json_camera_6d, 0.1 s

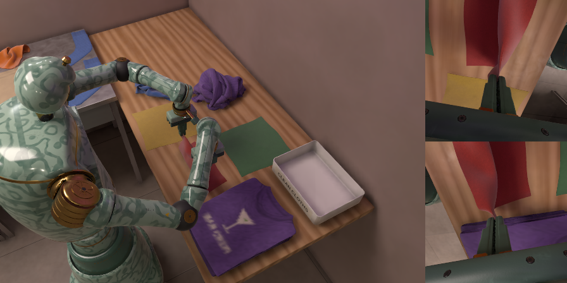R -21 102 1284, -4 67 74, 88 -32 34, 2. L -125 -38 1407, -5 67 74, -88 32 -34, 2. Base. Camera 1984, -3 -64 -77
{"right": {"position": [-0.021, 0.102, 1.284], "rotation": [-0.469, -0.665, 0.582, 0.882, -0.324, 0.341], "gripper": 0.002}, "left": {"position": [-0.125, -0.038, 1.407], "rotation": [0.467, 0.671, -0.576, -0.883, 0.320, -0.344], "gripper": 0.002}, "base": [0.000, 0.000, 0.000]}

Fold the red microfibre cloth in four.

{"right": {"position": [-0.009, 0.106, 1.296], "rotation": [-0.469, -0.663, 0.584, 0.881, -0.305, 0.361], "gripper": 0.000}, "left": {"position": [-0.117, -0.035, 1.421], "rotation": [0.467, 0.669, -0.578, -0.882, 0.301, -0.363], "gripper": 0.000}, "base": [0.000, 0.000, 0.000]}
